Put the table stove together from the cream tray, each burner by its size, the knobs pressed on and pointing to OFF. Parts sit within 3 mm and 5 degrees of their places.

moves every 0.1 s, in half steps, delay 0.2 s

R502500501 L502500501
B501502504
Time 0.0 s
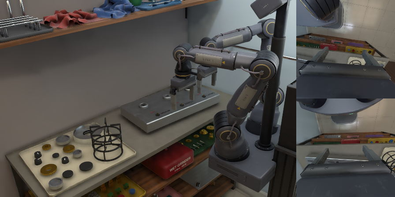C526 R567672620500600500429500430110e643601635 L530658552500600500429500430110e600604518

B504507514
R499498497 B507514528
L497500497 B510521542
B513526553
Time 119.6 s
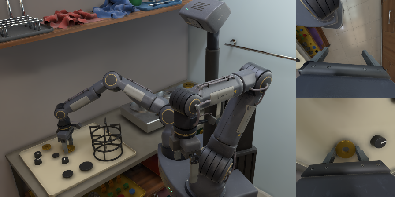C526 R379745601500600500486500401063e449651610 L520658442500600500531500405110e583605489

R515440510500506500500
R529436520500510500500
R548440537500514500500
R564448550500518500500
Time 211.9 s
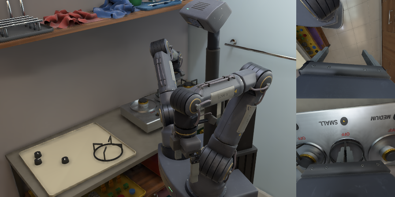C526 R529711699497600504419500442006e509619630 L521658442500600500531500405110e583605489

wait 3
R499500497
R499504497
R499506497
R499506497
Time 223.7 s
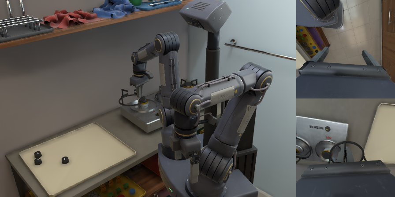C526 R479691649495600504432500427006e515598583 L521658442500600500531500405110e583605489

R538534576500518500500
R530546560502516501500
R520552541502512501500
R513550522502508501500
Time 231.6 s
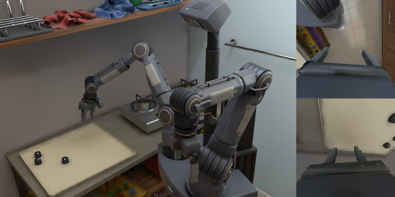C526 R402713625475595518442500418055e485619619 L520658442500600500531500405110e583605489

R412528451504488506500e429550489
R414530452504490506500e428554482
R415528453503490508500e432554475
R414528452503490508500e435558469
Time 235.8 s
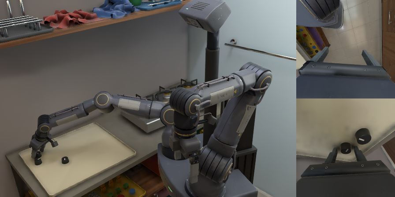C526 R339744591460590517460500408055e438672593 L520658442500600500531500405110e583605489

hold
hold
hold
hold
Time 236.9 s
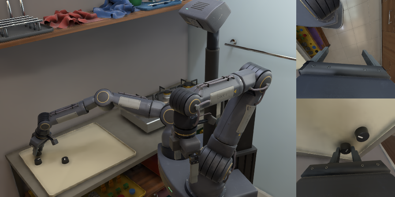C526 R341740591460590517460500408034e438668594 L520658442500600500531500405110e583605489

R611470525500528500500e552404547
R621474532500534500500
R625476538501536498500
R625476542499540497500
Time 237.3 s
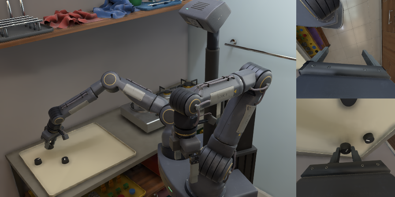C526 R360733596462590523447500415034e447649604 L520658442500600500531500405110e583605489

R626476546499542497500
R622476549499544497500e562438512
R621478549501546498500e560448511
R621478549501548498500e562450508
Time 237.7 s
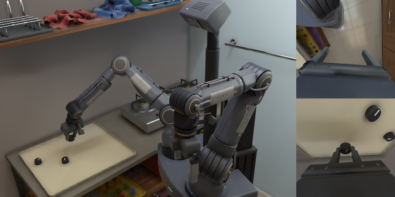C526 R387728605471590533424499435034e461630608 L520658442500600500531500405110e583605489

R622476551500550500500e565452505
R623476554500552500500
R621478553499552497500
R620478555499552497500
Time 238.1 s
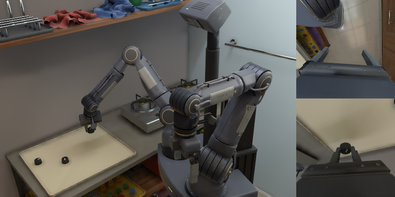C526 R413723617484590541406499466034e475619610 L520658442500600500531500405110e583604489

R618478554500554500500
R620480555500554500500
R619482552501554498500
R619482552501556498500
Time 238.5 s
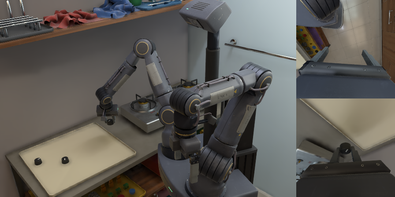C526 R439718629501590544400499505034e490610609 L521658442500600500531500405110e583605489

R618482554501556498500
R616484553500554500500
R618486554500554500500
R616488553500554500500
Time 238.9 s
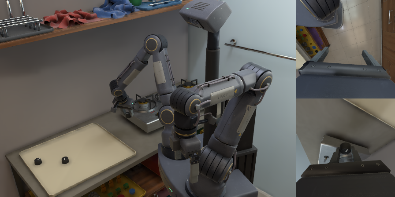C526 R465715640520590539411500545034e503605606 L521658442500600500531500405110e583605489

R614490555501554498500
R616490555501554498500
R612492554500550500500
R615492557500552500500
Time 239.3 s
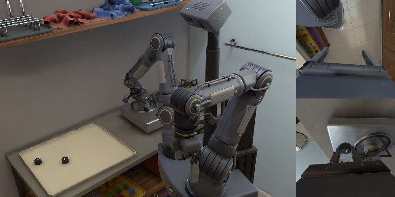C526 R490713652534590528437500577034e511602602 L521658442500600500531500405110e583605489

R611494556501550498500
R612496558501550498500
R606496558500546500500
R608496559500544500500e478528556
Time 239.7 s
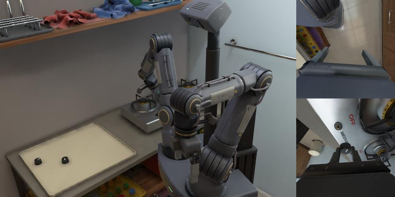C526 R515711665542590512471500596034e509603604 L521658442500600500531500405110e583605489

R610498559501544498500e486536568
R607498560501542498500
R604498563500540500500
R601500565502538501500
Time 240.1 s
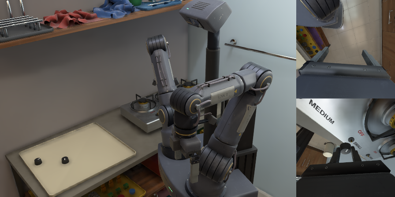C526 R539711678544590497506501600034e504610616 L521658442500600500531500405110e583604489

R602502567503536499500
R594502566501530498500
R583502566500524500500
R569502558503516499500
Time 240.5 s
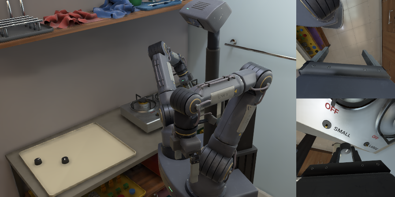C526 R561712693541590485534501594034e506623635 L521658442500600500531500405110e583604489

R559504552503510499500
R545506544
R534510538
R522512526
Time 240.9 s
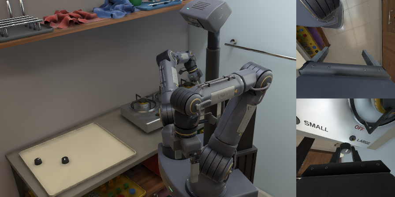C526 R576713705539590480545501589034e517640648 L521658442500600500531500405110e583604489

R512512513
R505506504
hold
hold
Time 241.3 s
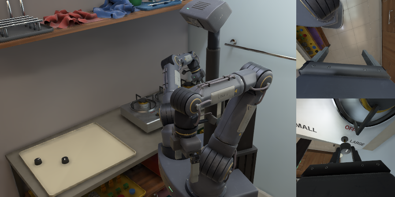C526 R581716710539590480544500590034e524648653 L521658442500600500531500405110e583604489

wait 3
R497496497
hold
hold
R499498497
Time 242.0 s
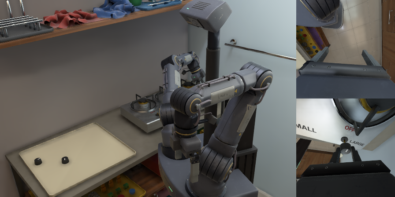C526 R580716710539590481544500590034e524649653 L521658442500600500531500405110e583604489

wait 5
R499500497
R500502496
R500506496
R500506496
R500508496
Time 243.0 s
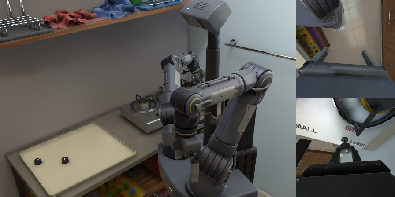C526 R580716710539590480544500590034e523648653 L521658442500600500531500405110e583604489

R501508498
R501510498500502500500
R499510497
R499510497
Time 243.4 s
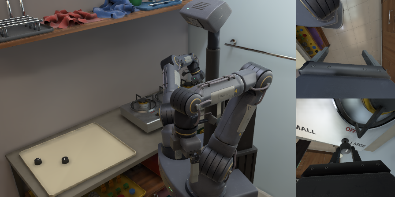C526 R580718710539590480544500590034e523649653 L521658442500600500531500405110e583604489

R499508497
R499508497
R499510497
R501510498
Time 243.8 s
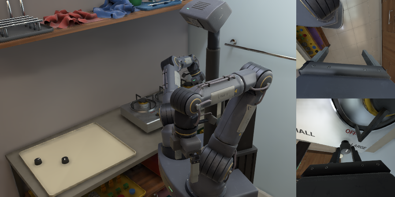C526 R580721710539590480545500589034e523650653 L521658442500600500531500405110e583604489

R501508498
R501508498
hold
hold
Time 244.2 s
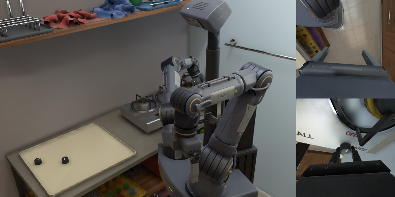C526 R580724710539590480545500589034e523651654 L521658442500600500531500405110e583604489

hold
R499510497
R499518497
R499526497
R499530497
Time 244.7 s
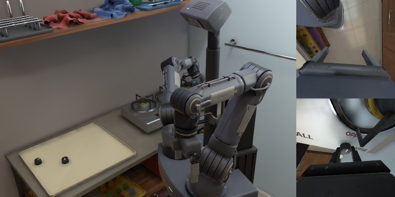C526 R580724710540590480545500589034e523652654 L521658442500600500531500405110e583604489

R498530499
hold
hold
R498516499
R498504499
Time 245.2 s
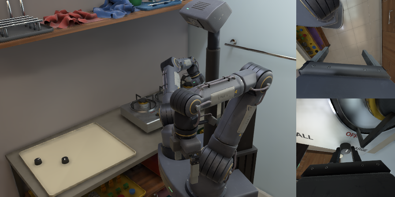C526 R580724710540589480545499589034e523652654 L521658442500600500531500405110e583604489

R500496500
R500492500
hold
hold
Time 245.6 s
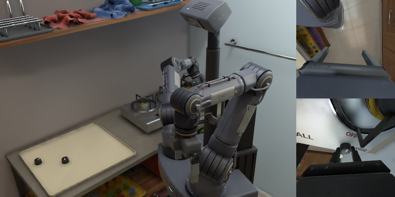C526 R580724710540590480545500589034e523652654 L521658442500600500531500405110e583605489

hold
R500494500500500500512
R500496500
hold
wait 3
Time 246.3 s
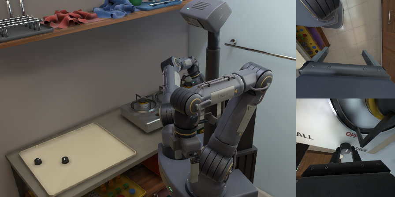C526 R580724710539590480545500589034e523652654 L521658442500600500531500405110e583604489

R500498496
hold
R499498497
hold
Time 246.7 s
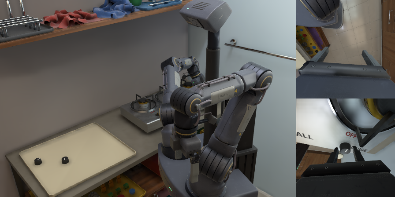C526 R580724710539590480545500589046e523652654 L521658442500600500531500405110e583604489

hold
R499478497
R499458497500498500509
R492446493
R481450484500496500500e487454480
R457454472502488501500
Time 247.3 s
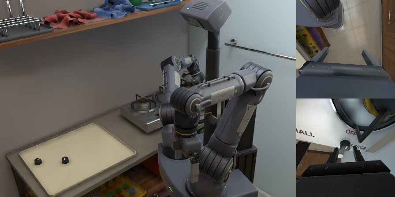C526 R580720710539590480545500589046e523650653 L521658442500600500531500405110e583604489

R437462457501478503500
R418470446500468504500
R410480440500462504500
R401486436502458505500
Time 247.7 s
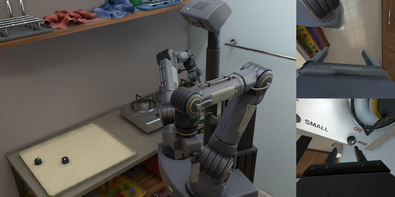C526 R572710704540590485536500593055e515635645 L521658442500600500531500405110e583604489

R403492437500456506500
R403496435500452506500
R401496434499450508500
R401496434497450507500
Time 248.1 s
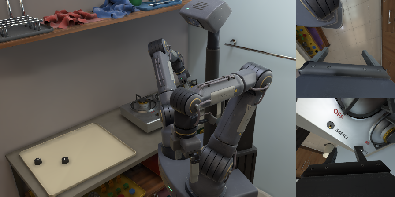C526 R551707692539592498505500600055e506616627 L521658442500600500531500405110e583604489

R401498436497448507500
R401500436497444507500
R401500436495444507500
R399500435495444507500
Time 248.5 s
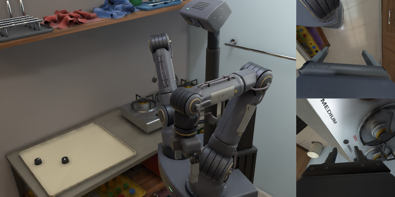C526 R530707678532594512466500594055e508605608 L521658442500600500531500405110e583604489

R401502436495442507500
R403504437494442504500
R401504436492440503500
R398506433491438505500
